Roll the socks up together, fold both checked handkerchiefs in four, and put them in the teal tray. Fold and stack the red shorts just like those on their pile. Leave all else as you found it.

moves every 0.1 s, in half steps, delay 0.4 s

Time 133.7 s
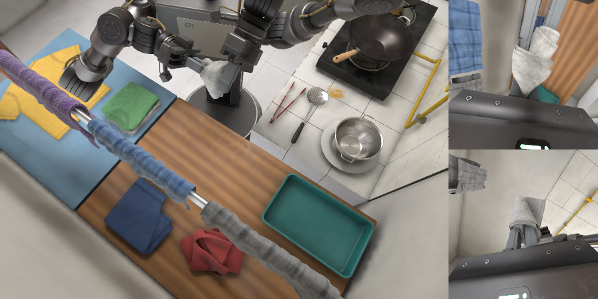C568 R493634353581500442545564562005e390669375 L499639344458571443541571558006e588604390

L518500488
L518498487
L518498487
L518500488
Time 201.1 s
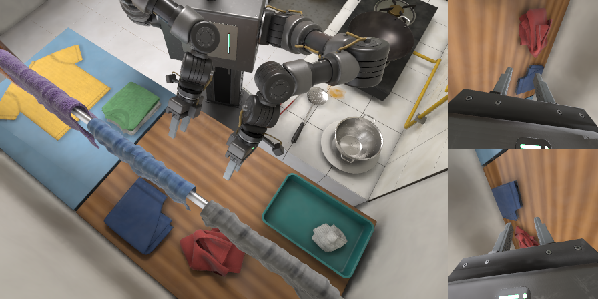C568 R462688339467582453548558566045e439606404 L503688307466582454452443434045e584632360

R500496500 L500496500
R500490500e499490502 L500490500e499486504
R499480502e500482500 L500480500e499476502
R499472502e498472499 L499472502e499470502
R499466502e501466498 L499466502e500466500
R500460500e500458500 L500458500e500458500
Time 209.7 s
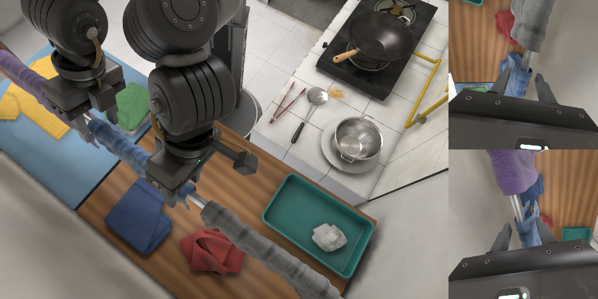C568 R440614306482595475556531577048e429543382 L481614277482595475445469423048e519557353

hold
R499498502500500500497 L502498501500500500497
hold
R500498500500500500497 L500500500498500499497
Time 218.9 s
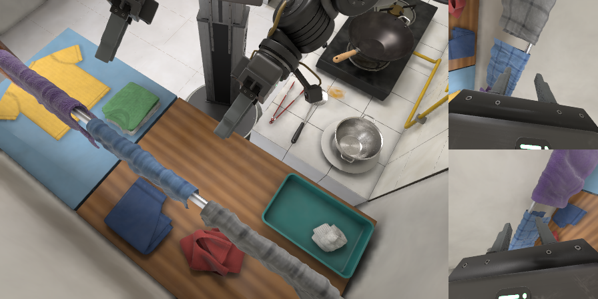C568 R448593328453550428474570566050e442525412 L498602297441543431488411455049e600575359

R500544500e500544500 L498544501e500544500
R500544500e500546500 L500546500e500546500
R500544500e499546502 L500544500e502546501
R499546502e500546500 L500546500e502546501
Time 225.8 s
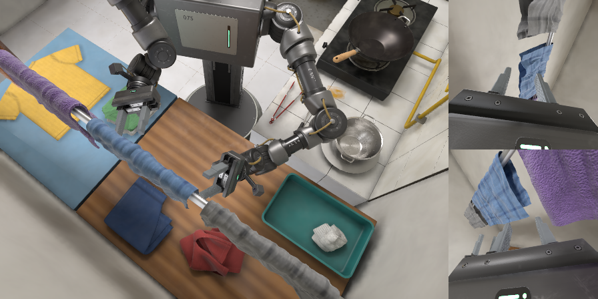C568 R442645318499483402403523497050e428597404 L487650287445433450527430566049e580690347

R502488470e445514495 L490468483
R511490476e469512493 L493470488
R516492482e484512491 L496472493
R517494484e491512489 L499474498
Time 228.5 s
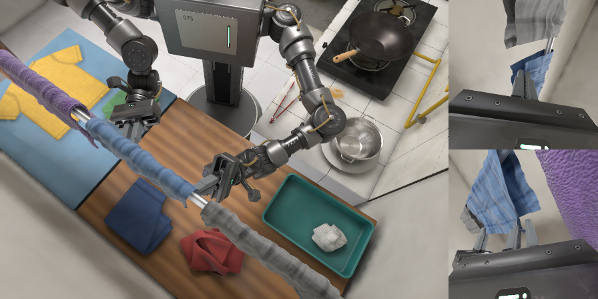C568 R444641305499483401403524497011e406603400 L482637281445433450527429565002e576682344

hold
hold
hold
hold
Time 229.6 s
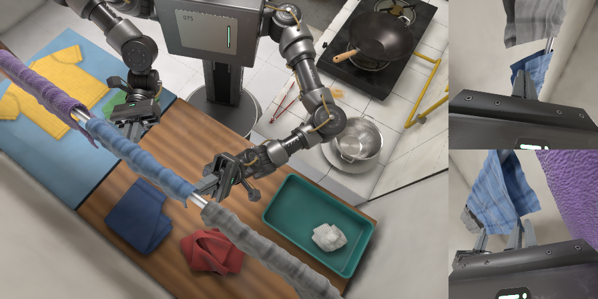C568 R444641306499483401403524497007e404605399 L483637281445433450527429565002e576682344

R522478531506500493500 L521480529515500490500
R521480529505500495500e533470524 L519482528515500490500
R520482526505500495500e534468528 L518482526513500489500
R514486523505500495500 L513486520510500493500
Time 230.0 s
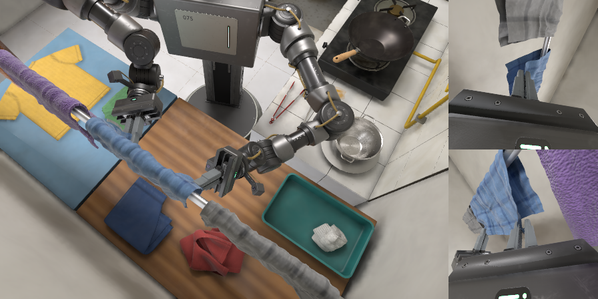C568 R447638309499486401404527497007e403604399 L485635284442439446524424561002e584677346

R510490515 L508490515508500494500
R506494508502500499500 L504496507
hold
L502498501
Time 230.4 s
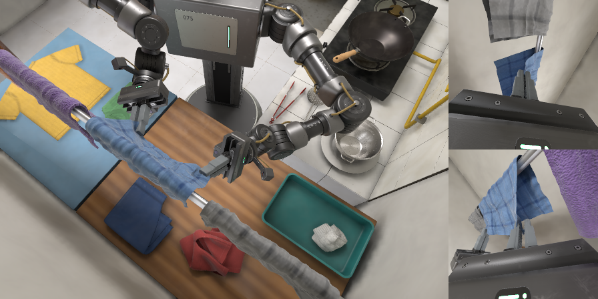C568 R451634315499490401405530498007e409599404 L489631290439448440518417553002e592671350

hold
hold
L499500502501500498500
hold
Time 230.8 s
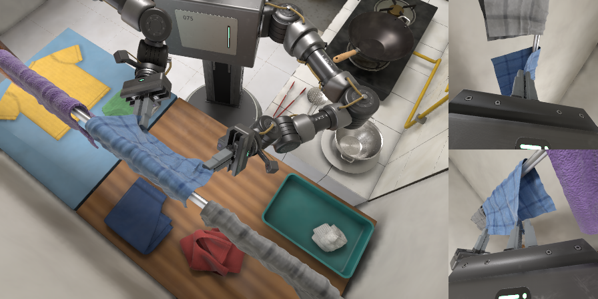C568 R452633316499491400405531499007e409598405 L490630291438451439517416551002e594669351

L500500500
hold
R499498502501500498500
L499498502
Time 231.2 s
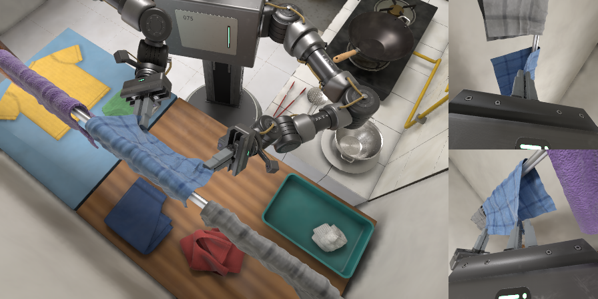C568 R452633316499491400405531499007e409598405 L490630291437451439516416551002e594669351

R502494507502500499500 L503494505502500499500
R507488512505500497500 L506490510507500496500
R513480520506500493500 L512484516510502493500
R520472526509500492500 L516476525513502489500
R522466531511500491500 L520470531516500488500
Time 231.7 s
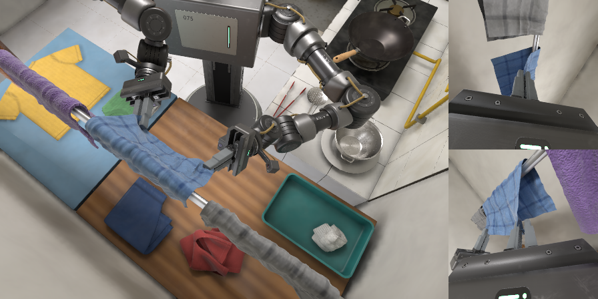C568 R452633317499492400405532499007e409598405 L490630291437452439516415551002e595669351

R526460534513500489500 L522466533520500487500e540430536
R525460536514498487500 L522466533521500485500e540422543
R525460538514498487500 L524466534521500485500
R525460538514498487500 L523468536521500483500
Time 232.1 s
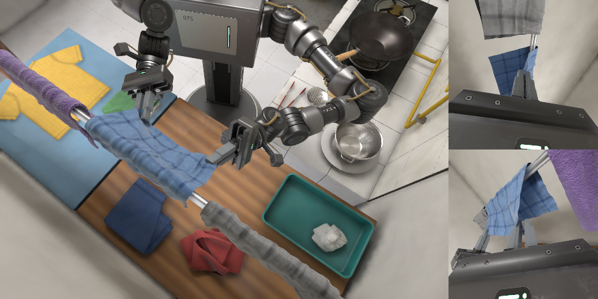C568 R454630320498496400406535500007e410595408 L492627294435458437513412546002e599664354

R525460536514500487500 L523466536521502483500
R527462537513500489500 L526468534521500485500
R526466539513500489500 L528472535523500486500
R528472539514498487500e509482536 L527478537521500485500
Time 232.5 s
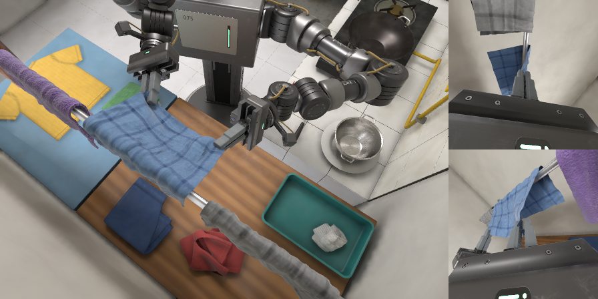C568 R460622327499506400410543503008e410590418 L497620301432474432503405532002e608647363

R528480541516498488500 L526484539521500485500
R530488542516498488500 L528490541519500485500
R531494544514500487500 L530494542518500487500
R532500542514500487500 L532500542520500487500
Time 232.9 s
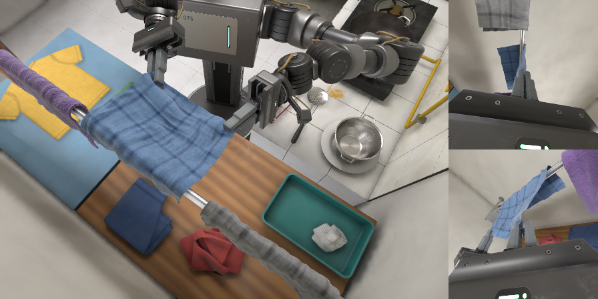C568 R465614335500515401414550507008e411586425 L502614308429491430494402519002e611636371

R530504542514500487500 L532506542520500487500
R528514539516498486500 L528514541519500485500
R523528536519498485500 L521528535519500485500
R517546528519498483500 L517544528521500485500e507486521
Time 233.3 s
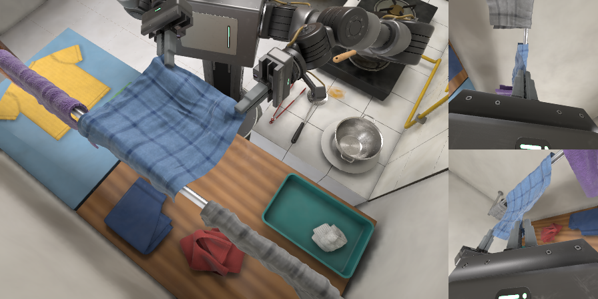C568 R470612342503524403418556511008e413584428 L507612315429505430486401508002e613631376

R513562518522500481500 L513564518523500484500e506492514
R511578513522500479500 L511578513523500484500
R509586511524498480500e483516466 L507588510523502484500
R506590508524498480500 L506590508521500485500
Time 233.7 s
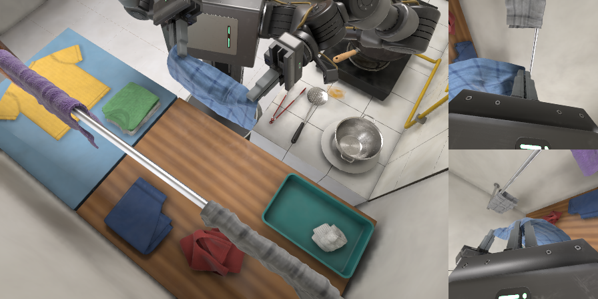C568 R476616351507535407424562518008e414583430 L513616324431522432475403494002e616627382

R502590507524498480500 L504590507518500487500
R503592505524498482500 L502590507516500488500
R501590502522498481500 L501590504513502489500
R500590500522498481500 L500590500511502491500e503520488
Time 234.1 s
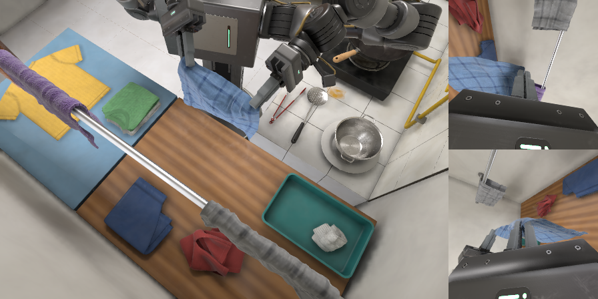C568 R478631353513547413433569527008e411586424 L515631326433539437465408479002e617628382

R500588500522498481500 L500588500510500493500
R499586502521498483500e474540451 L500586500510500494500
R499580502519498485500e475542456 L500580500510500494500
R500570500516500486500e476540460 L500570500508500494500
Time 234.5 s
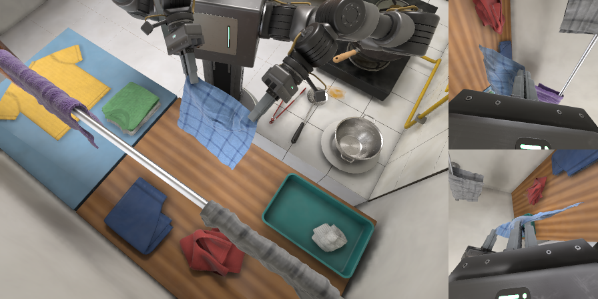C568 R479647354520557420441572536008e407591416 L516647328437550441459413471002e617631380

R500556500514500487500e481536465 L499554502505500495500
R498536499509500492500 L499536502503500497500
R499518502505498495500 L499518502
R501508502 L501508502
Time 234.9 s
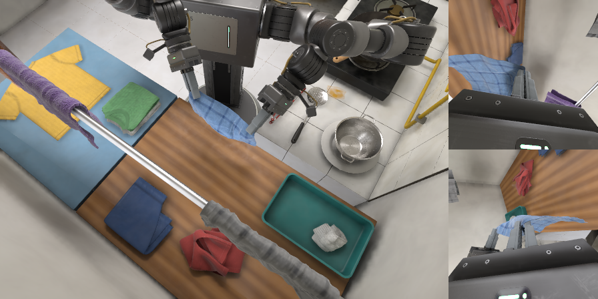C568 R479665354529565430450573547008e401601404 L516665327439557445455418465002e617637377

hold
L500500500
hold
hold
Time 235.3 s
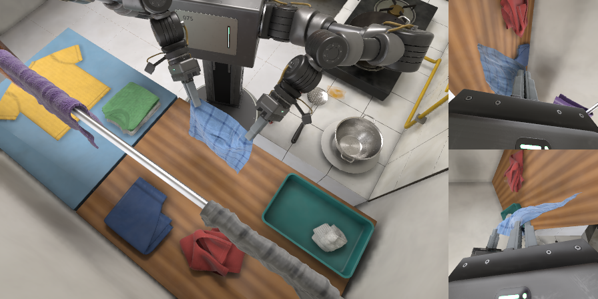C568 R479672354532567433453573551008e399604401 L516672327440559446454419464002e617638376

L500500500
hold
hold
hold
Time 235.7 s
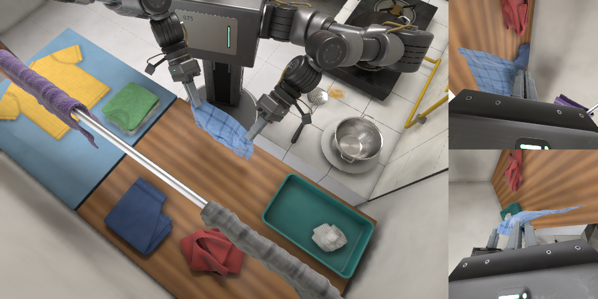C568 R479672354533568434453572551008e399605400 L516672328440559446454419464002e617639376

hold
hold
hold
hold
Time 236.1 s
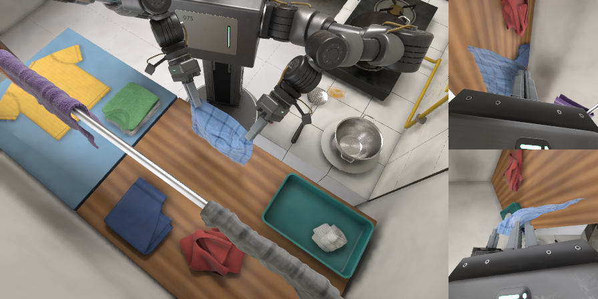C568 R479672354533568434453572551008e399605400 L516672327440559446454419464002e617639376

hold
hold
hold
hold
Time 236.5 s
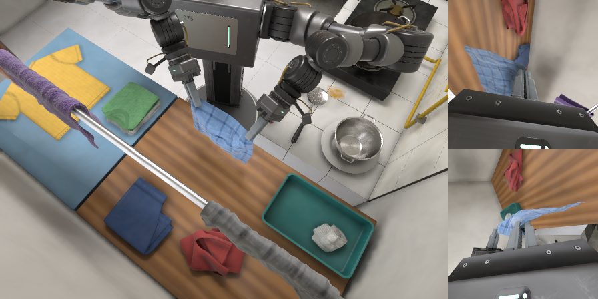C568 R479672354533568434453572551008e399605400 L516672327440559446454419464002e617639376

hold
hold
hold
hold
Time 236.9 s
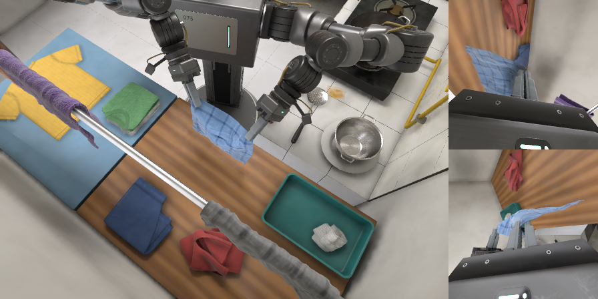C568 R479672354533568434453572551008e399605400 L516672327440559446454419464002e617639376

hold
hold
hold
R498502499 L500502500
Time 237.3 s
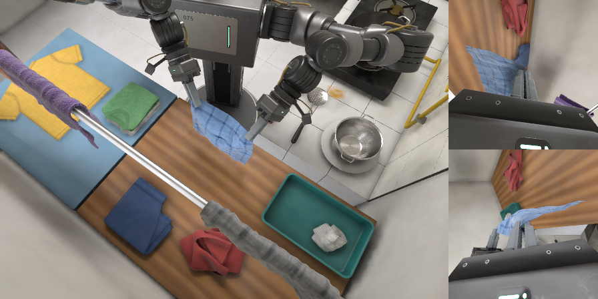C568 R479672354533568434453572551008e399605400 L516672327440559446454419464002e617639376

R498504499 L499504498
R495510496 L495512495
R490518491 L493518490
R485530485 L490530483
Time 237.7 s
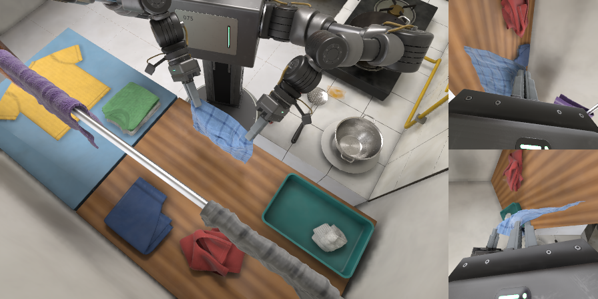C568 R479672354533568434453572551008e399605400 L516672327440559446454419464002e617639376

R481540480 L488540478
R477546477 L487546473502500499500
R476548474 L485546471
R477546473502500499500 L481544472502500499500
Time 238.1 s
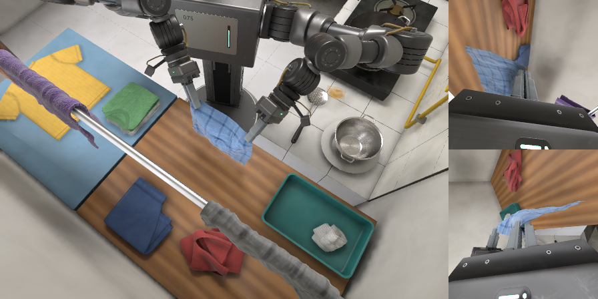C568 R478675353533568434453572551008e398607398 L515675326440559446453419464002e616640374

R479542473503500497500 L481542472503500497500
R477536471505500495500 L479538471505500495500
R477534471505500495500 L480534469505500495500e470500475
R477532471506500493500 L480532469508500494500
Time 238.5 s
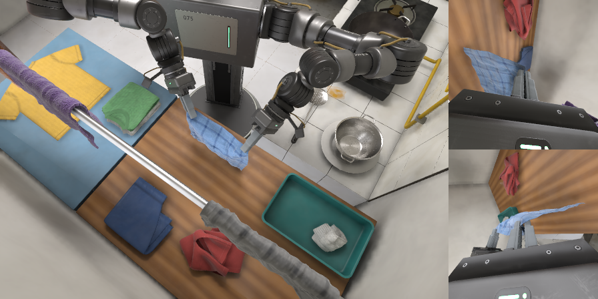C568 R474684348533568434453572551008e393616393 L512684321440560446453420463002e613645369

R479532471506500493500 L479532471508500494500
R477532471506500493500e464542494 L479532471508500494500
R479532471506500493500 L479532471508500494500
R479532471505500495500 L479532471507500496500
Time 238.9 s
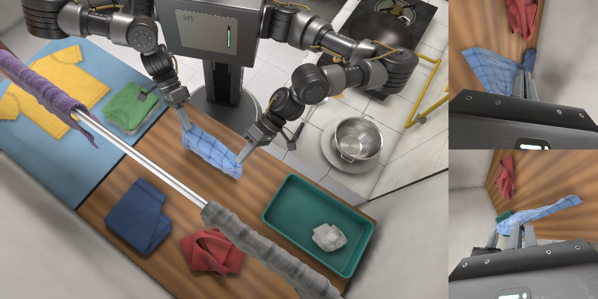C568 R470690343534569436455572553008e388623390 L508690316442563448451422461002e609646365

R479532471505500495500 L479532471505500495500
R479534471 L481534472503500497500
R481536472503500497500 L480536474503500497500
R480538474 L482536474
